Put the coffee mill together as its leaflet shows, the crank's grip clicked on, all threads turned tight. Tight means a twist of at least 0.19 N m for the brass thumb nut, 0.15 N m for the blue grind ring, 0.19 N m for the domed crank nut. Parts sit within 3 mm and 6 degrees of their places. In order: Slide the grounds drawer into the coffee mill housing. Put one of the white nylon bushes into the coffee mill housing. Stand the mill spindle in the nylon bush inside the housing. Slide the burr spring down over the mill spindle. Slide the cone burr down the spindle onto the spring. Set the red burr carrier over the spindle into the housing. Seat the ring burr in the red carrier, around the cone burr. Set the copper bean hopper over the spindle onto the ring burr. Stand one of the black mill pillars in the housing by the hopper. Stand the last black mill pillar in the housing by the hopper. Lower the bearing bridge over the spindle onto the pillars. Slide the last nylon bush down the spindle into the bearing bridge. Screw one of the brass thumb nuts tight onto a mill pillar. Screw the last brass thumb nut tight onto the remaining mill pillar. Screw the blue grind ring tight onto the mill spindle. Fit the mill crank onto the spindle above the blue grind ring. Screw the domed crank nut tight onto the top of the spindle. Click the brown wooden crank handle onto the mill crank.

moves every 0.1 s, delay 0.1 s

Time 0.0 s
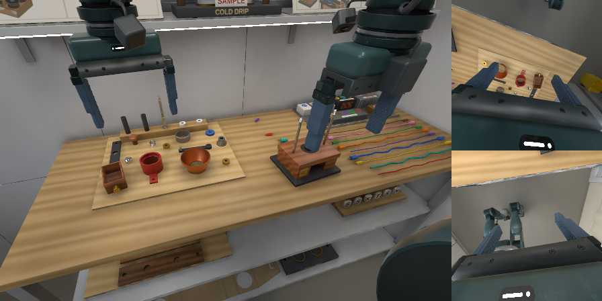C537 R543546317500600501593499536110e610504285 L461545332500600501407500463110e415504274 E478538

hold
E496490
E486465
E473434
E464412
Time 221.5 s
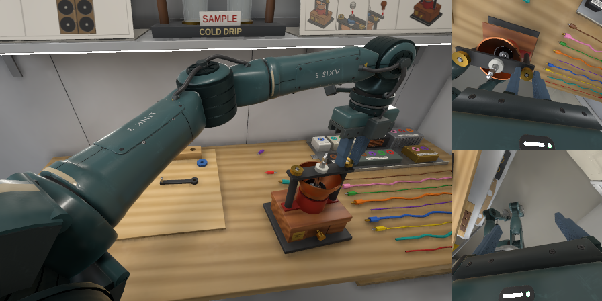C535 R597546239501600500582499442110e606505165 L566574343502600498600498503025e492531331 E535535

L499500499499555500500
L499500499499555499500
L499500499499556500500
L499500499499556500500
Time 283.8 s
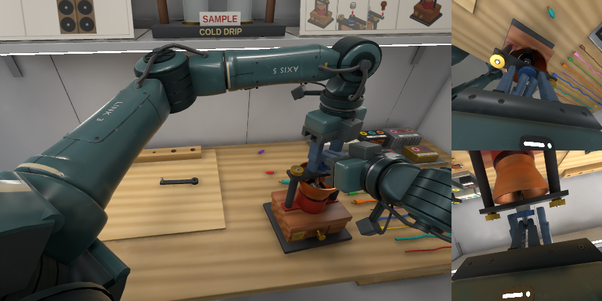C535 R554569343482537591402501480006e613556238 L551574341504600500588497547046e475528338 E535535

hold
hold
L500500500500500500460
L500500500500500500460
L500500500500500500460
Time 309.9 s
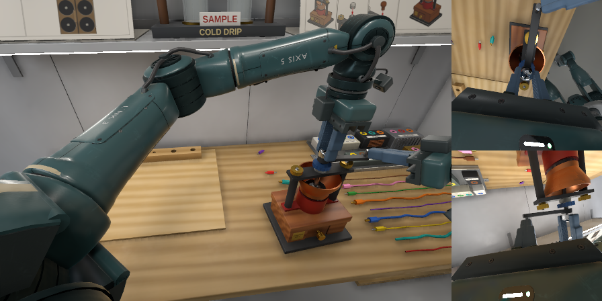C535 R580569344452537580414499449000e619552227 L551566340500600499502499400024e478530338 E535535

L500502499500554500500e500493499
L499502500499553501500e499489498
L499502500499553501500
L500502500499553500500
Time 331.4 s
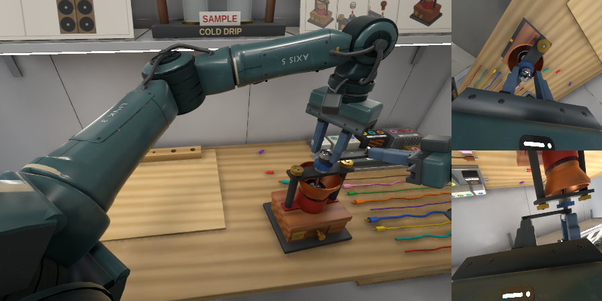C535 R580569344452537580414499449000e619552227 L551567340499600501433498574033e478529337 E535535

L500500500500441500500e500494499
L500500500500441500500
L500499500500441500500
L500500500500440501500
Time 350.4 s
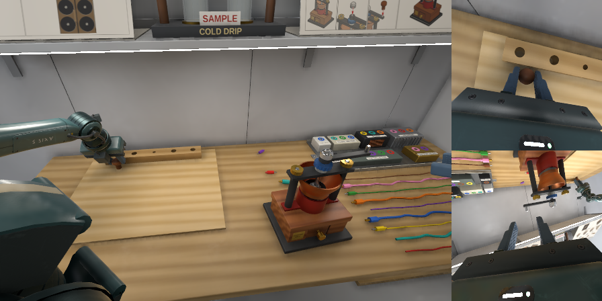C535 R593559322452537580414499449040e625549205 L405615397495588547599500511030e386543303 E535535

L504484499
L510479498
L523477494
L538479489500499500500
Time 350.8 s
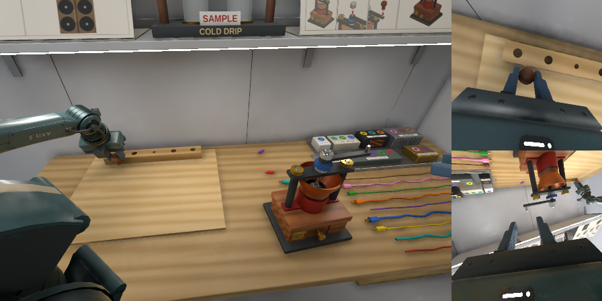C535 R593559322452537580414499449040e625549205 L407609397495588547599500511030e386543302 E535535

L551481486
L557482484
L560481483500499500500
L560480482
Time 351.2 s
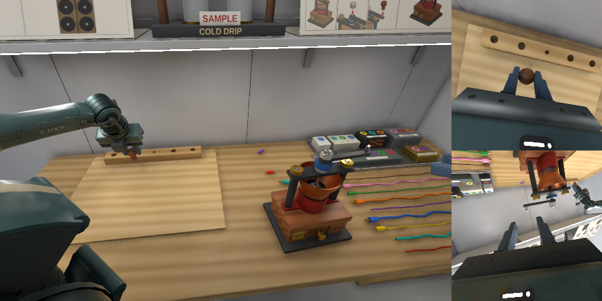C535 R593559322452537580414499449040e625549205 L427600391494588547599500512030e387543304 E535535

L560480483
L559481484499499500500
L559481483e527495532
Re501498500 L560480483500499500500e531491533
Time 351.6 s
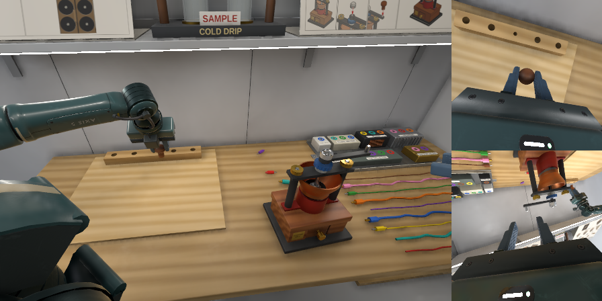C535 R593559322452537580414499449040e625549205 L453591383493588547599500513030e394542315 E535535

L560480483
L559480484500499500500
L560481482
L558481483500499499500
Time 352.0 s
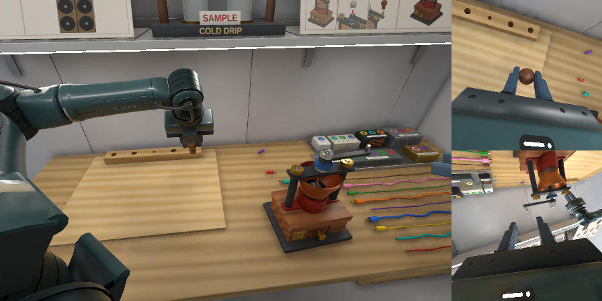C535 R593558322453537580414499449040e625548205 L479582376493588547599500515030e410538329 E535535

L559481483e554486523
L560481483500499500500e557483519
L560480484
L559480483500499500500
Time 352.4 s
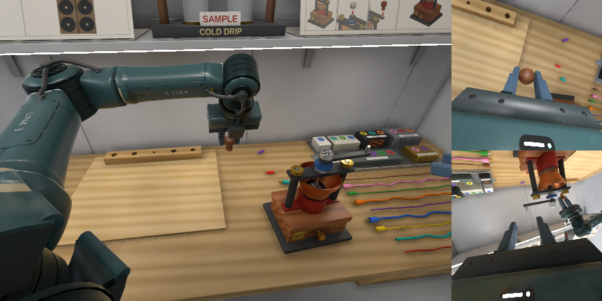C535 R593559322453537580414499449040e625548205 L504574368492588547599500516030e434532339 E535535

L560480483
L559481483e560480496
L559481483501499499500e560474489
L560479483501499499500
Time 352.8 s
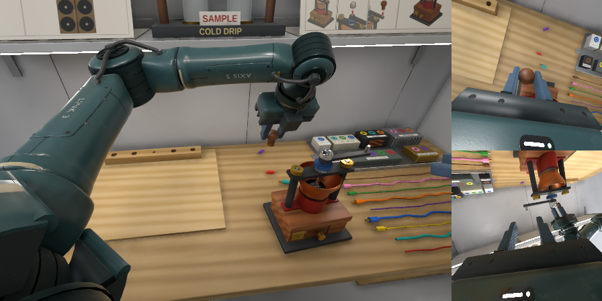C535 R593559322453537580414499449040e625548205 L529566360491588546598500518030e460526340 E535535

L560480483
L559481483500500500500
L558481483
L556481484501499499500
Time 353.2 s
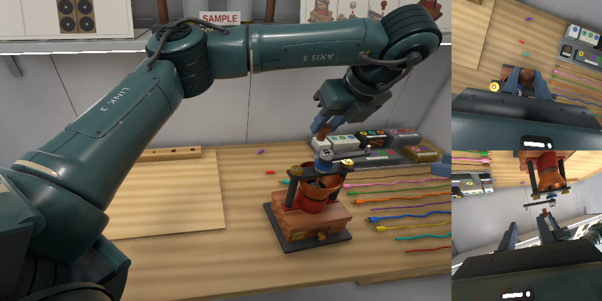C535 R593559322453537580414499449040e625548205 L555557353491588546598500519030e486519331 E535535

L546487487
L532497491
L517505496
L506510500
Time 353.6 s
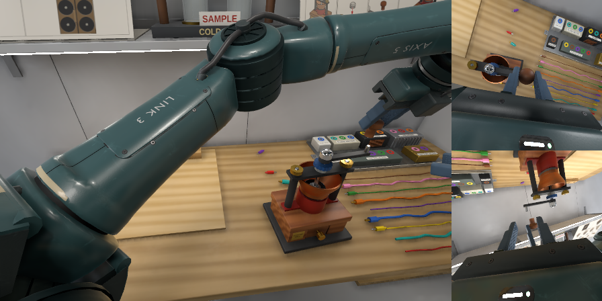C535 R593559322452537580414499449040e625548205 L574552347491588547598500520030e506518317 E535535

L501509501
hold
hold
hold
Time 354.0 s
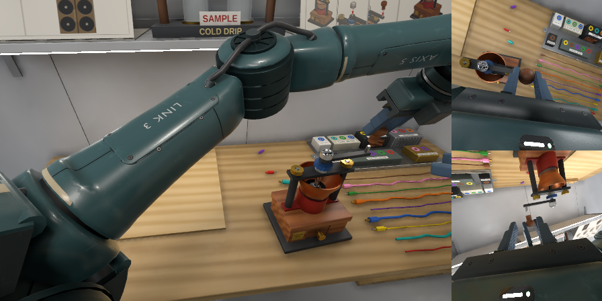C535 R593559322452537580414499449040e625548205 L576555347491588547598499520030e507519316 E535535

L500501500
L500503501
L500505502
L500506502
L500506501
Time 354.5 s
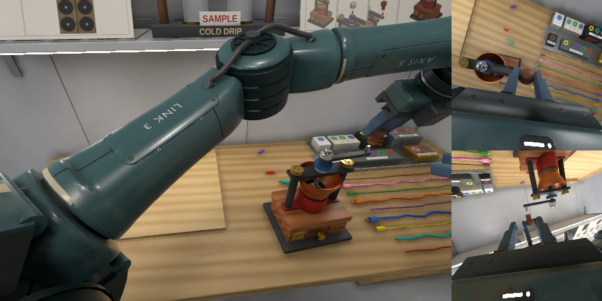C535 R593559322452537580414499449040e625548205 L576556347491588547598499520030e507520317 E535535

L500506501
L499506500
L499506500
L500505500
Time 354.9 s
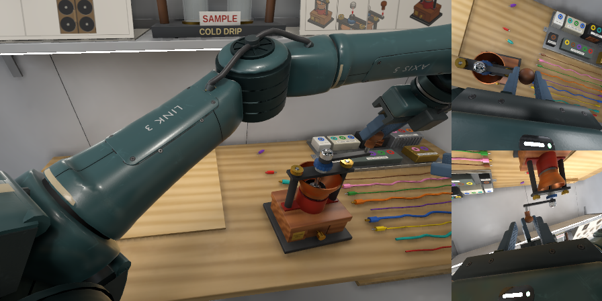C535 R593559322452537580414499449040e625548205 L576559347491588547598499520030e507521318 E535535

L500505500
L500506500
L500506500
L500504499
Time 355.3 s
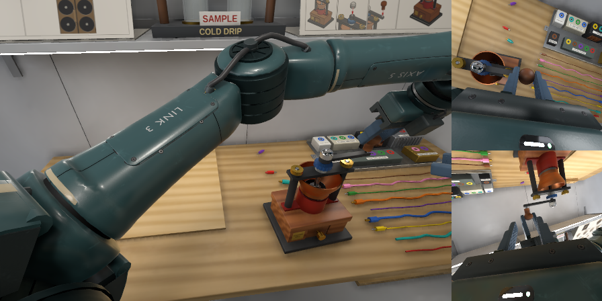C535 R593559322452537580414499449040e625548205 L576561347491588547598499520030e506522318 E535535

hold
L500501500
hold
hold
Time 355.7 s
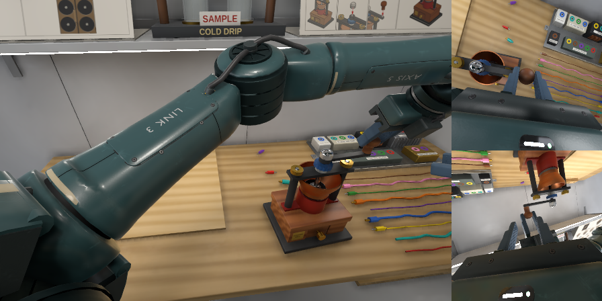C535 R593559322452537580414499449040e625548205 L576562347491588547598499520030e506523319 E535535

L500503500
L500505500
L500507500
L500508500
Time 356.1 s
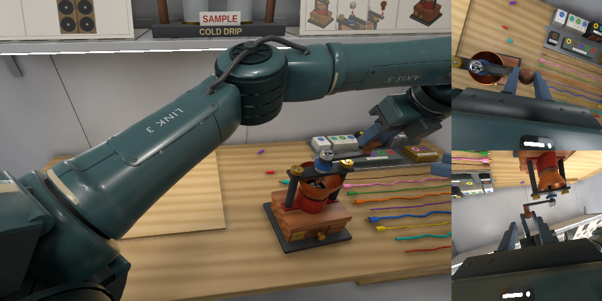C535 R593559322452537580414499449040e625548205 L576562347491588547598499520030e506523319 E535535

L499510500
L499512500
L499513501
L499514501
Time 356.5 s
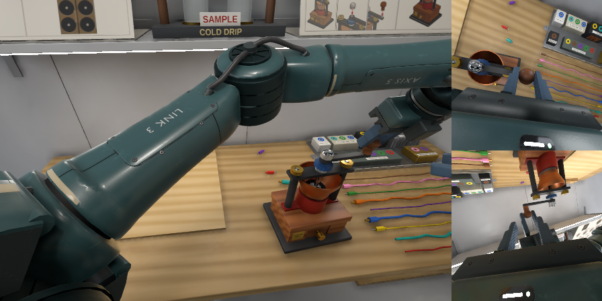C535 R593559322452537580414499449040e625548205 L576563347492587548598498520030e506523319 E535535

L498514501
hold
hold
L498510501
L498506501
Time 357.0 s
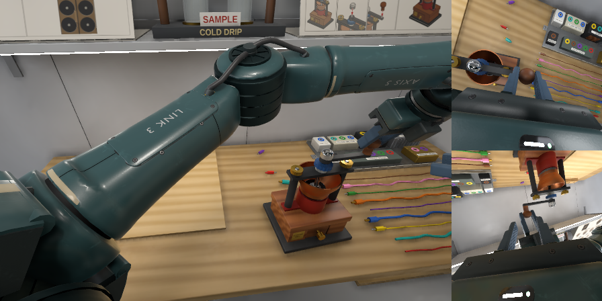C535 R593559322452537580414499449040e625548205 L577563347493587548598497520030e506523319 E535535

L498502501
L498498501
L498497501
L499496500
